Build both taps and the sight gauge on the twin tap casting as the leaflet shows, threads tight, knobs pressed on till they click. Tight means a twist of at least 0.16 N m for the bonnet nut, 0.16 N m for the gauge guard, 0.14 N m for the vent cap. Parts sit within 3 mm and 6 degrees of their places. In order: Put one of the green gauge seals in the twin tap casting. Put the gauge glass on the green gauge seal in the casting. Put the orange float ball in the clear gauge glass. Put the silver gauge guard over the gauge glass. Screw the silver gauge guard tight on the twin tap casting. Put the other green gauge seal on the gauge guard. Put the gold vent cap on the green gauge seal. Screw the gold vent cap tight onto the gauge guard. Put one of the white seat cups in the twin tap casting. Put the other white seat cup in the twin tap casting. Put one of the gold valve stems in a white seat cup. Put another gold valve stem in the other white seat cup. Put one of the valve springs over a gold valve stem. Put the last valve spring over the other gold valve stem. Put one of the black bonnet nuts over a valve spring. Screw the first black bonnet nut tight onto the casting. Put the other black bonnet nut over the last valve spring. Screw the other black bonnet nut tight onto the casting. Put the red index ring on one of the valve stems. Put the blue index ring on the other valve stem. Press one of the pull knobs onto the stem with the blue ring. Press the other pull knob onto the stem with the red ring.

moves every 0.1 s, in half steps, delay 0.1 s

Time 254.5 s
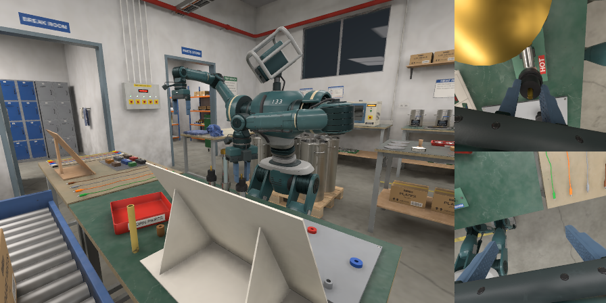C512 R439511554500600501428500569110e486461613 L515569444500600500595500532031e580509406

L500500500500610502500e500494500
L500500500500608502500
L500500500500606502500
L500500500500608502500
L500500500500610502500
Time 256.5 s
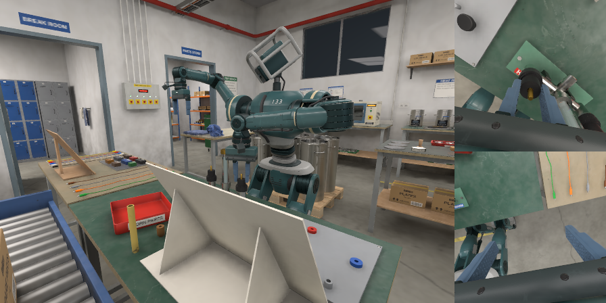C512 R439511554500600501428500569110e486461613 L515570444500600500408500539031e579507406

L500500500500556502500
hold
L500500500
hold
L500500500500502498510
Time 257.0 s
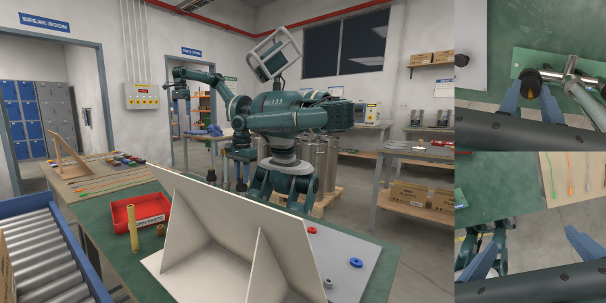C512 R439511554500600501428500569110e486461613 L515570444500600500432500573031e580508406

L500500500500502498509
L500500500500502500500
hold
hold
hold
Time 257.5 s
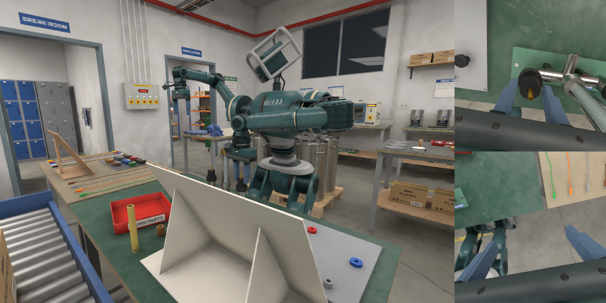C512 R439511554500600501428500569110e486461613 L515570444500600500433500574040e580508406

L500476500
L502452500
L505440495
L513444490500498500503
L529464479
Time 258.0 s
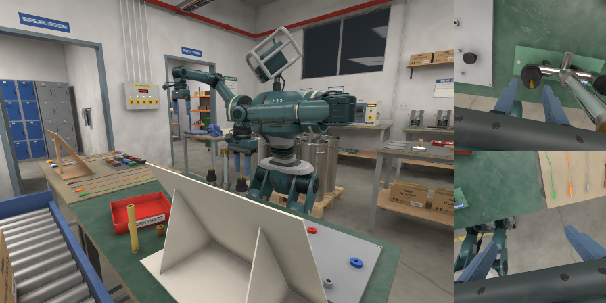C512 R439511554500600501428500569110e486461613 L516560443500600500433500574040e581504406

L549488466500498500500
L569516450500498500500e585502488
L582536442
L585548439500496498500
L584552442
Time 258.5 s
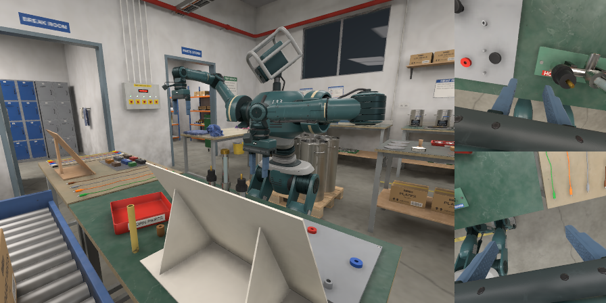C512 R439511554500600501428500569110e486461613 L534563430500600500431500572043e604505403

L582552442500498500500
L586554441500498500500
L584554442
L582554442500498500500
L576558445500496500500
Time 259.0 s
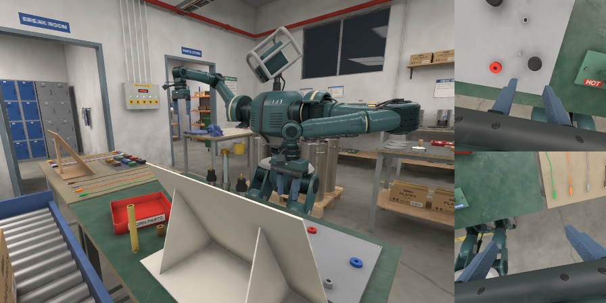C512 R439511554500600500428500569110e486461613 L554576417500600500430500571043e625510407

L569560450
L553558463498498498500
L538554473498498498500
L522544484
L511532492500498500500
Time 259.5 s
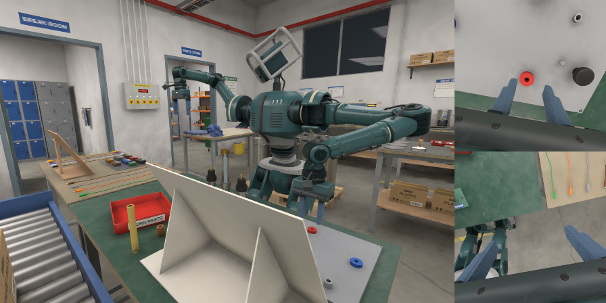C512 R439511554500600501428500569110e486461613 L569592406500600500428500570043e639513414

L502516498
L500506500
hold
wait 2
L498512500
L498522500
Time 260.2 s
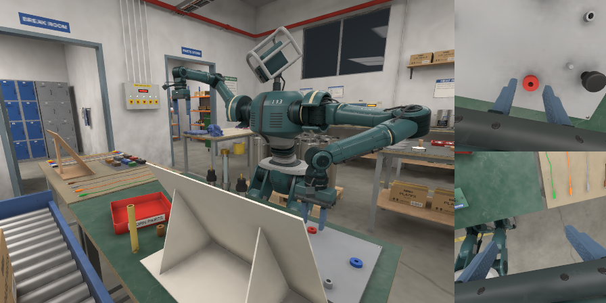C512 R439511554500600501428500569110e486461613 L569594406500600500428500569043e639513414

L500522500
L500514500
L500508500
hold
L500500500
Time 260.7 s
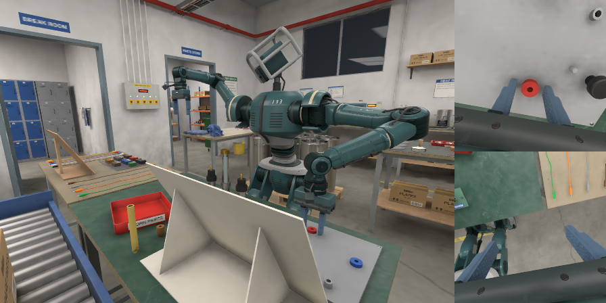C512 R439511554500600501428500569110e486461613 L569598406500600500428500569043e638515413

L500500500500500500479
hold
hold
hold
hold
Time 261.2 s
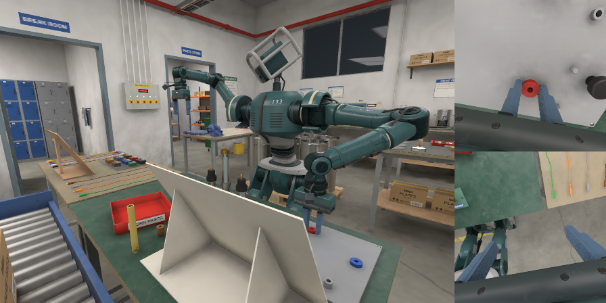C512 R439511554500600501428500569110e486461613 L569598406500600500428500569027e638515413

hold
L500500500500500500495
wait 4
L493478505e500488498
L484458513
L464442526
L446438539
L431436548
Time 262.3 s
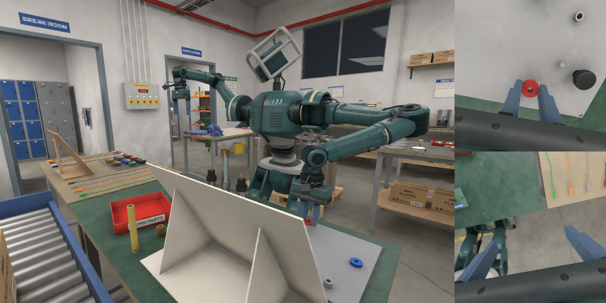C512 R439511554500600501428500569110e486461613 L565591409500600500428500569026e636513412

L424438553
L424440555e420482471
L422440555
L422440555
L422440555
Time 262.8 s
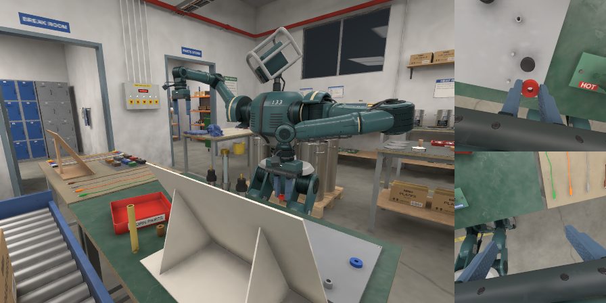C512 R439511554500600501428500569110e486462613 L546575422500600500428501569026e618509405

L422440555
L424442555
L426448553
L429458550
L440478542
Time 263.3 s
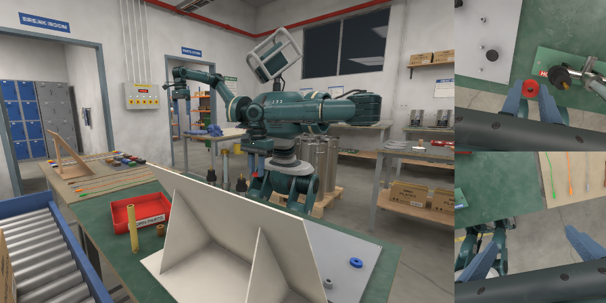C512 R439511554500600501428500569110e486461613 L526560436500600500428501569026e593503404

L453496532
L471512519
L486522510
hold
L500506500
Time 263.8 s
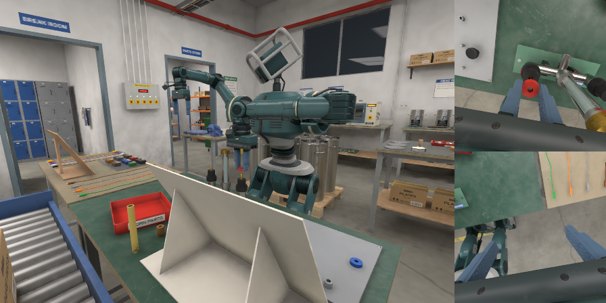C512 R439511554500600501428500569110e486461613 L515559444500600500428500569026e580503406

hold
hold
hold
L500508500
L498514500
L498516500
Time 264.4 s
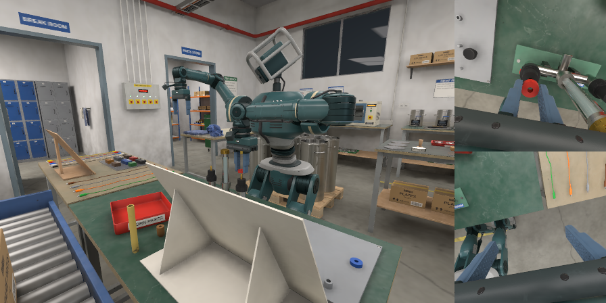C512 R439511554500600501428500569110e486462613 L515561444500600500428500569026e580504406

L500516500
L500518500
L500522500
L500518500e498504500
L500514500
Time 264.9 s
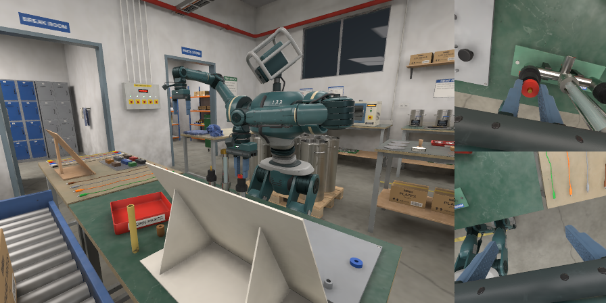C512 R439511554500600501428500569110e486462613 L515566444500600500428500569026e580506406

L500508500
hold
hold
L500500500500500500510
hold
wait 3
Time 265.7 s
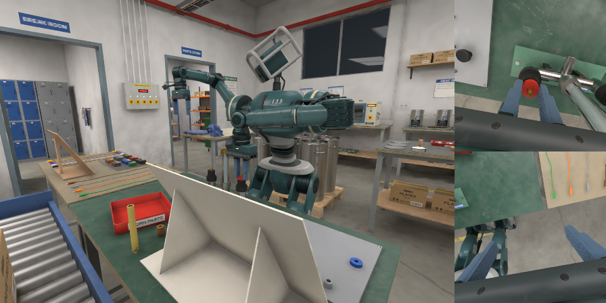C512 R439511554500600501428500569110e486461613 L515567444500600500428500569026e580506406

hold
hold
hold
L500476500
L502454498
L509446490500498500500
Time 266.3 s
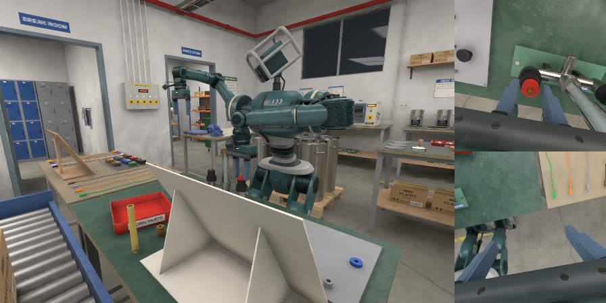C512 R439511554500600501428500569110e486461613 L515565444500600500428500569036e580506406

L521456478500496500506
L540478457500496500500
L555500438500496500500
L567522426500494500500
L570536422e600516494
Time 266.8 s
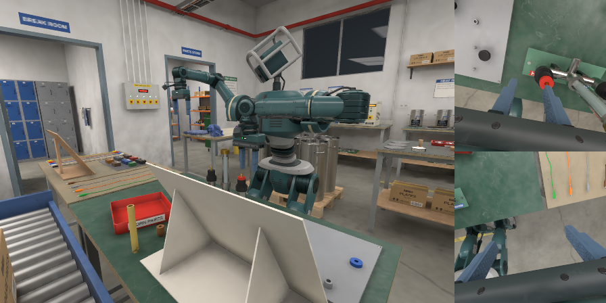C512 R439511554500600501428500569110e486461613 L522557435500600500426500567042e591502404

L574544419500496500500e598514502
L572546419500496500500
L572544419500494500500
L572544419500494498500
L572546421
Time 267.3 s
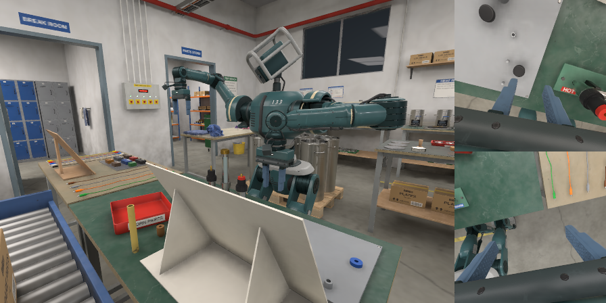C512 R439511554500600501428500569110e486461613 L541567415499600500423499564042e616507405

L570544422498496500500
L572544419498494500500
L572544419500494500500
L572546419500496500500
L570544422498496500500
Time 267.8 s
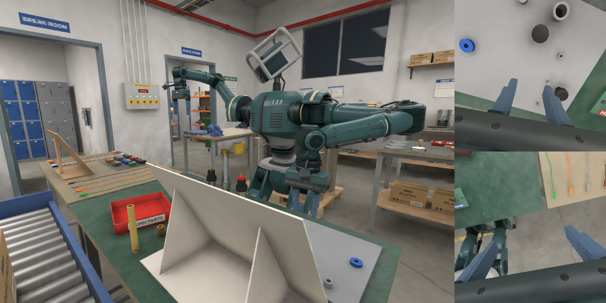C512 R439511554500600501428500569110e486461613 L562580392500600501420499560042e634511411

L569542424498494500500e524500512
L565540427
L556536436500496500500
L546530450500496498500
L533522464498496498500
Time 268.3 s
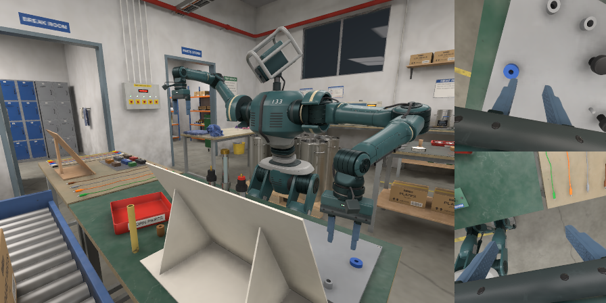C512 R439511554500600501428500569110e486461613 L578590375500600501418499557042e638512413

L520518476
L510510488500498500500
hold
hold
hold
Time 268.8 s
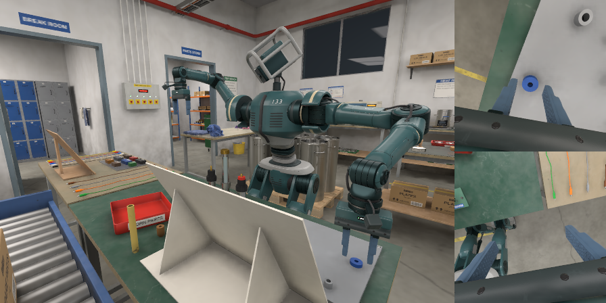C512 R439511554500600501428500569110e486461613 L583594369500600500417500556042e638513413

hold
L500512500
L500522500
L500522500
L500514500
L500508500
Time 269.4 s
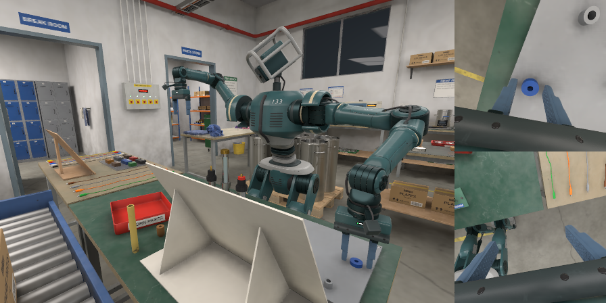C512 R439511554500600501428500569110e486461613 L583598369500600500417500556042e637514412

hold
hold
L500500500500500500480
hold
hold
hold
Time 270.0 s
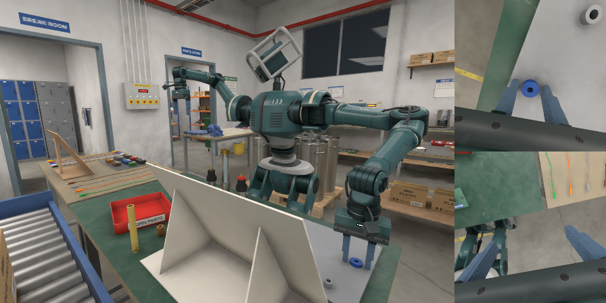C512 R439511554500600501428500569110e486461613 L583598369500600500417500556032e637514412

hold
hold
L500500500500500500495
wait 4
L494490513
L484480529500502500500
L468474554
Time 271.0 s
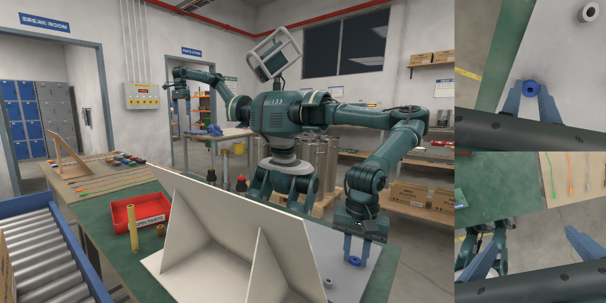C512 R439511554500600501428500569110e486461613 L581596372500600500417500556026e638513413

L457472572500504500500
L449472585
L446474592500504500500
L445474596e489492492
L447474596502504500500
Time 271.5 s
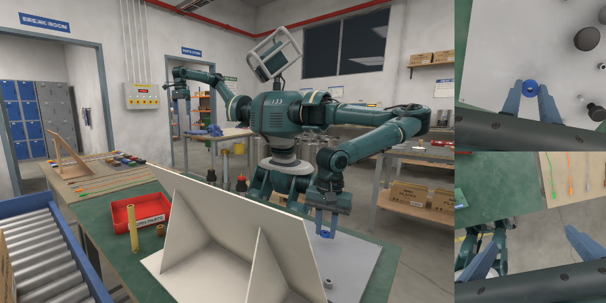C512 R439511554500600501428500569110e486461613 L570590391500600499419501558026e638513413

L445472596
L446474594502502500500
L446474592500504500500
L444474592
L445472594
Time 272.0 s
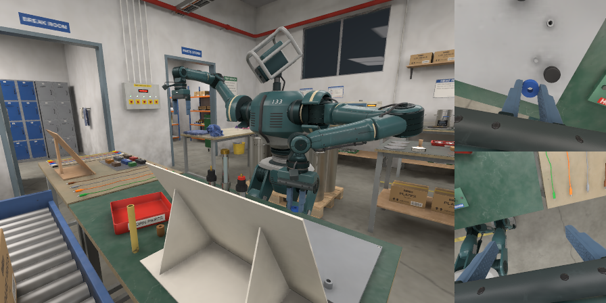C512 R439511554500600501428500569110e486461613 L556583416500600499420501561026e630512409

L447472596502502500500e423492476
L445472596502504500500
L445474594502504500500
L445474594502504500500
L446472594
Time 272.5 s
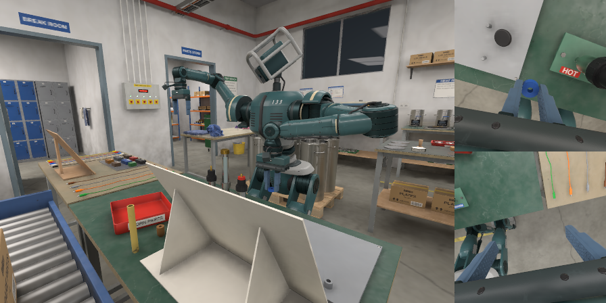C512 R439511554500600501428500569110e486461613 L541576440500600500422501562026e608511403

L446472594500504502500
L445472594
L443472595502504500500
L442472591e383482537
L437470585e390482544
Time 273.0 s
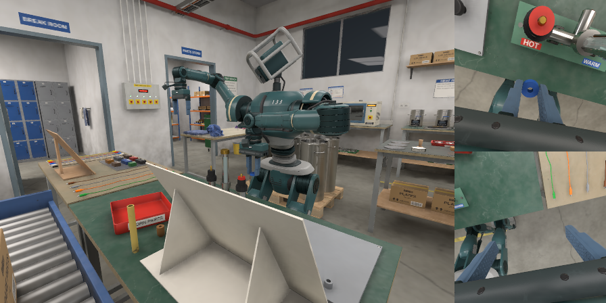C512 R439511554500600501428500569110e486461613 L525568467501600500424500565026e571509409

L430468578500502502500e401482551
L420466570500504502500
L416464558500504500500
L413464537502504500500
L411472513
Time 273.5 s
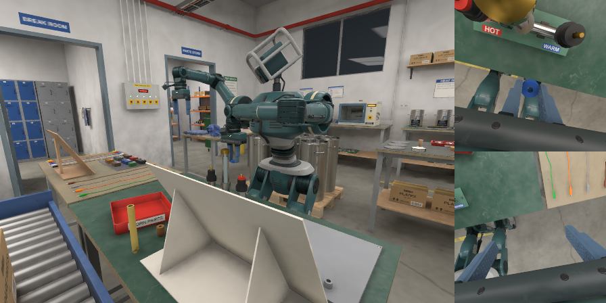C512 R439511554500600501428500569110e486462613 L506560483501600500425501567026e552505420

L418480483500502502500
L427490463498504502500
L440500453500504502500
L454510455
L470518466500502502500
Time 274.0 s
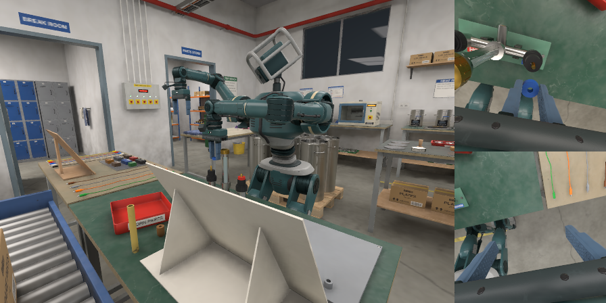C512 R439511554500600501428500569110e486462613 L488556477500600500427500569026e544504427

L483520481
L493514493
hold
hold
hold
hold
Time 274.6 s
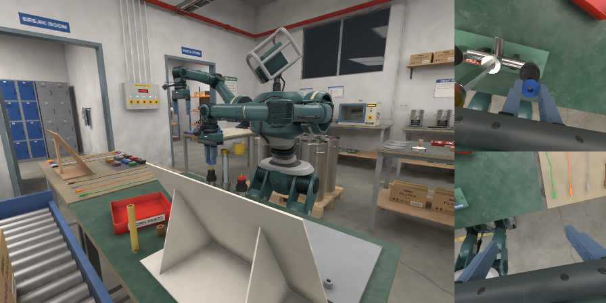C512 R439511554500600501428500569110e486462613 L484560473500600500428500569026e544506427

L500506500
L500514500
L500516500
L500516500
L500518500
L500522500
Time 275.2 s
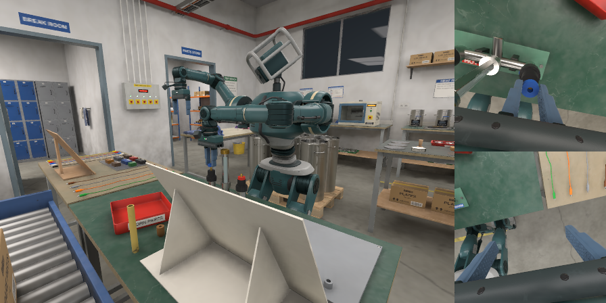C512 R439511554500600501428500569110e486462613 L484563473500600500428500569026e544508427

L500520500
L500514500
L500506500
hold
hold
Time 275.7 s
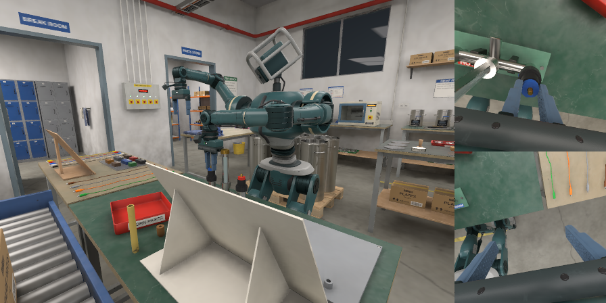C512 R439511554500600501428500569110e486462613 L484567473500600500428500569026e544509427

L500500500500500500510
hold
hold
hold
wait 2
L500478500
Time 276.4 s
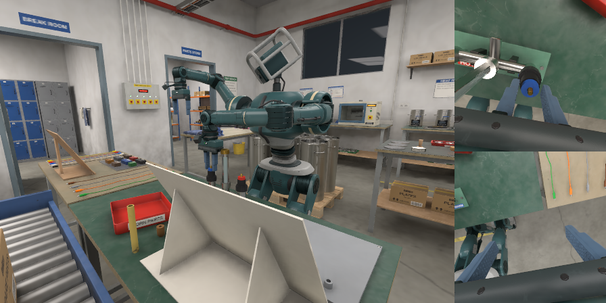C512 R439511554500600501428500569110e486462613 L484567473500600500428500569036e544509427

L502456502
L512450512
L527460528500500500510
L551474550
L570488568
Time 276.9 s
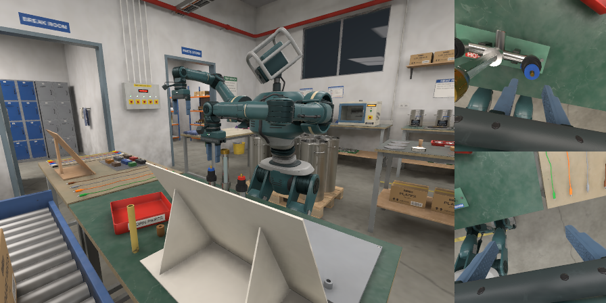C512 R439511554500600501428500569110e486462613 L488557477499600500428499569044e544505427

L586504565
L593514550500500498500
L597524521
L596532494
L589536463
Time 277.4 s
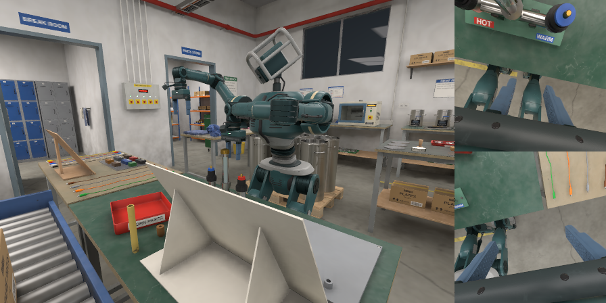C512 R439511554501600501428500569110e486462613 L514561488500600500428500569046e549505422

L579536438
L563536417
L549534403
L533528395
L527526392e613502461
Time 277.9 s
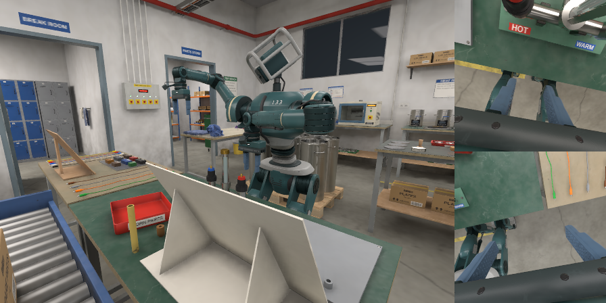C512 R439511554500600500428500569110e486462613 L528569470500600501428500569046e569510410

L522526389498500500500
L520524387
L520524389
L520522389
L520524387
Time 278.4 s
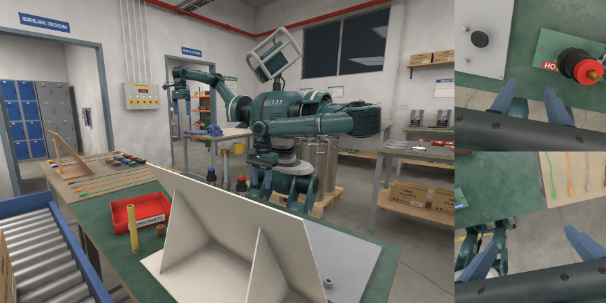C512 R439511554500600501428500569110e486461613 L534575441500600500428500569046e597511403

L522524385
L522524389
L520524389
L518524390e531500505
L518524390e519496503
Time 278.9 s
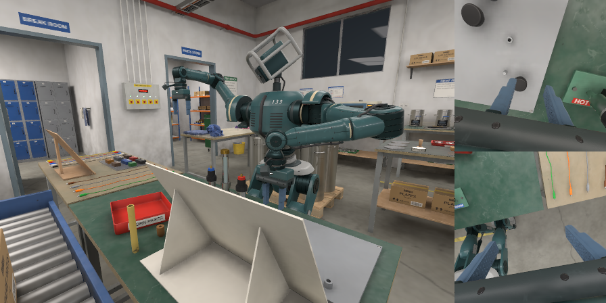C512 R439511554500600501428500569110e486461613 L540582409500600500428500569046e614513404

L521522393
L518520398
L516518414
L513518429
L508514450
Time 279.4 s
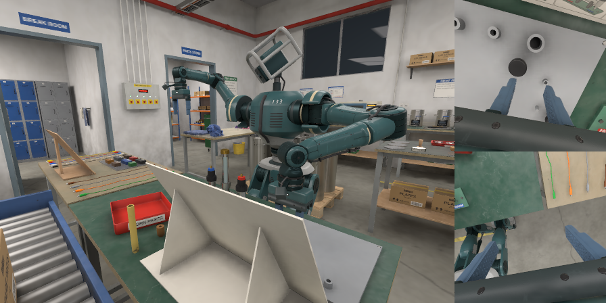C512 R439511554500600501428500569110e486461613 L545587386500600500428500569046e615513405

L505510467
L503506483
hold
hold
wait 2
L500518500
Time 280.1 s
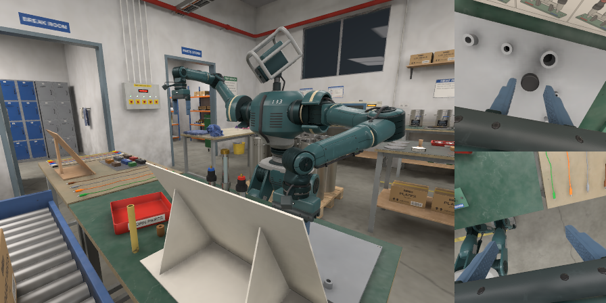C512 R439511554500600501428500569110e486461613 L546589380500600500428500569046e614514405

L500532498
L500534500
L500522500
L500510500
hold
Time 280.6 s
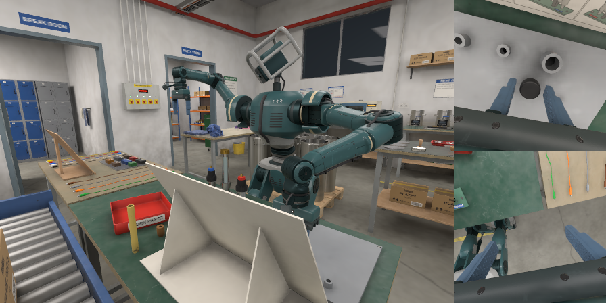C512 R439511554500600501428500569110e486461613 L546595380500600500428500569046e613517405

hold
L500500500500500500473
hold
hold
hold
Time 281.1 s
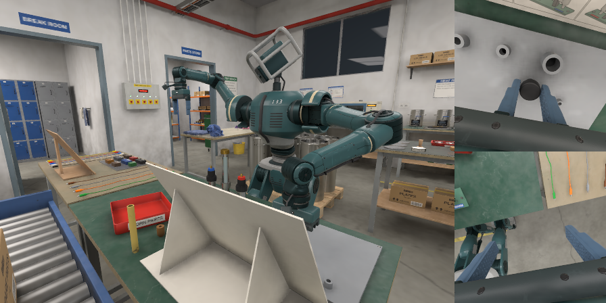C512 R439511554500600501428500569110e486461613 L546595380500600500428500569031e613517405

hold
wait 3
L500478500
L498452502
L496424511
L494412525
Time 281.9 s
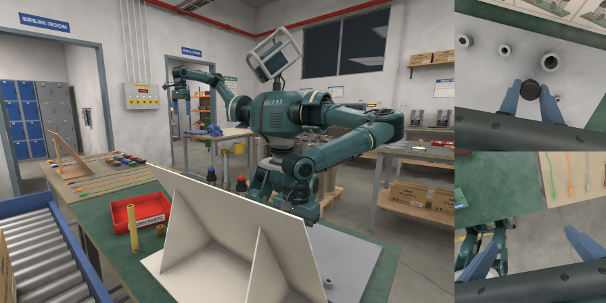C512 R439511554500600501428500569110e486461613 L546589380500600500428500569030e615514405

L489414544
L484426563
L477442583e498476498
L475460595e489480498
L472474604e479486497
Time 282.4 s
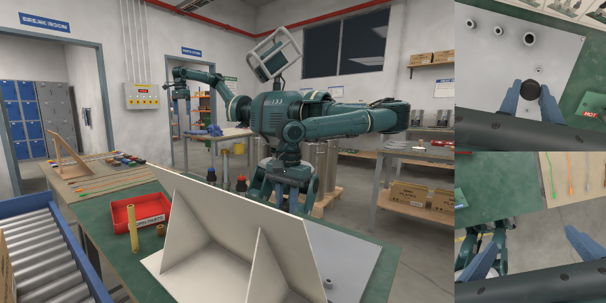C512 R439511554500600501428500569110e486460613 L542569396500600499428500569030e616507405

L471482606e469492495
L471486606
L471486608
L471486606
L471486608
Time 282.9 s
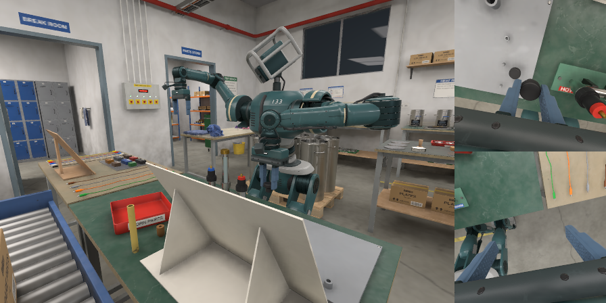C512 R439511554500600501428500569110e486461613 L535565420500600499428501569030e608506403

L471486608
L471486606e420486505
L470486604e414482510
L471486606
L469484606
